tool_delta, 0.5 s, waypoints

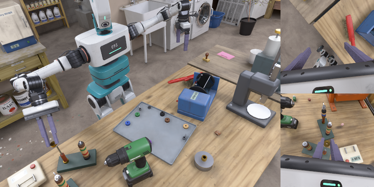R -425 626 474, 23 76 -60, -93 0 -36, 23. L 239 602 1230, 0 100 0, 21 0 -98, 128. Base. Camera 832, -6 64 77, 100 9 0

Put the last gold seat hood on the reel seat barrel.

R486500495500499500497 L500500500 B500500500
